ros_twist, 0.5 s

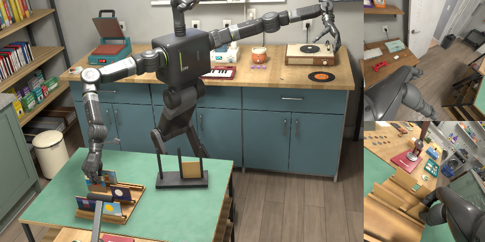R 304 -731 122, 0 0 -100, 61 -80 0, 2, tips 15 37 124, 24 53 126, 6 55 125, -10 42 56, -22 41 51. L 498 572 451, -1 -74 -68, -94 -21 25, 96, tips 15 12 123, 21 -106 124, 4 -106 125, -13 -107 122, -28 -104 102. Base. Camera 1719 -1150 1215, -73 46 -50, 58 81 -9

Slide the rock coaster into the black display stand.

right_twist: {linear: {x: 0.004, y: 0.008, z: 0.093}, angular: {x: 0.03, y: 0.01, z: 0.66}}
right_gripper: {position: 0.000}
right_thumb: {thumb_x: 0.000, thumb_y: 0.000, thumb_z: 0.000}
right_index: {index_x: 0.000, index_y: 0.000, index_z: 0.000}
right_middle: {middle_x: 0.000, middle_y: 0.000, middle_z: 0.000}
right_ring: {ring_x: 0.000, ring_y: 0.000, ring_z: 0.000}
right_little: {little_x: 0.000, little_y: 0.000, little_z: 0.000}
left_twist: {linear: {x: -0.001, y: 0.000, z: 0.000}, angular: {x: 0.00, y: 0.00, z: 0.00}}
left_gripper: {position: 0.096}
left_thumb: {thumb_x: 0.000, thumb_y: 0.000, thumb_z: 0.000}
left_index: {index_x: 0.000, index_y: 0.000, index_z: 0.000}
left_middle: {middle_x: 0.000, middle_y: 0.000, middle_z: 0.000}
left_ring: {ring_x: 0.000, ring_y: 0.000, ring_z: 0.000}
left_little: {little_x: 0.000, little_y: 0.000, little_z: 0.000}
cmd_vel: {linear: {x: 0.000, y: 0.000}, angular: {z: 0.000}}
